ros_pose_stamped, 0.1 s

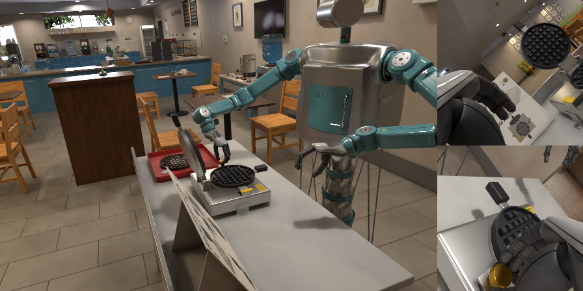R 472 -290 110, 0 0 -100, -8 100 0, 32, tips 15 23 124, 24 69 125, 7 69 125. L 409 134 188, 50 -29 -82, -71 41 -57, 58, tips 15 -10 124, 21 -83 125, 4 -83 126. Base. Camera 1175 740 652, -52 -78 -35, -81 58 -6
right_pose: {position: {x: 0.4720, y: -0.2898, z: 0.1105}, orientation: {x: -0.039, y: 0.999, z: 0.002, w: 0.001}}
right_gripper: {position: 0.0316}
right_thumb: {thumb_x: 0.0154, thumb_y: 0.0225, thumb_z: 0.1241}
right_index: {index_x: 0.0238, index_y: 0.0689, index_z: 0.1252}
right_middle: {middle_x: 0.0066, middle_y: 0.0693, middle_z: 0.1250}
left_pose: {position: {x: 0.4092, y: 0.1335, z: 0.1884}, orientation: {x: -0.475, y: 0.827, z: -0.261, w: 0.150}}
left_gripper: {position: 0.0577}
left_thumb: {thumb_x: 0.0154, thumb_y: -0.0104, thumb_z: 0.1240}
left_index: {index_x: 0.0210, index_y: -0.0833, index_z: 0.1255}
left_middle: {middle_x: 0.0040, middle_y: -0.0828, middle_z: 0.1257}
base: {forward: 0.0000, left: 0.0000, turn_left: 0.000}

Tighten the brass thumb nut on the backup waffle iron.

right_pose: {position: {x: 0.4720, y: -0.2900, z: 0.1105}, orientation: {x: -0.250, y: 0.968, z: -0.002, w: 0.000}}
right_gripper: {position: 0.0314}
right_thumb: {thumb_x: 0.0154, thumb_y: 0.0234, thumb_z: 0.1244}
right_index: {index_x: 0.0238, index_y: 0.0709, index_z: 0.1252}
right_middle: {middle_x: 0.0066, middle_y: 0.0703, middle_z: 0.1250}
left_pose: {position: {x: 0.4091, y: 0.1336, z: 0.1885}, orientation: {x: -0.475, y: 0.827, z: -0.261, w: 0.150}}
left_gripper: {position: 0.0575}
left_thumb: {thumb_x: 0.0154, thumb_y: -0.0099, thumb_z: 0.1240}
left_middle: {middle_x: 0.0040, middle_y: -0.0835, middle_z: 0.1256}
base: {forward: 0.0000, left: 0.0002, turn_left: 0.000}
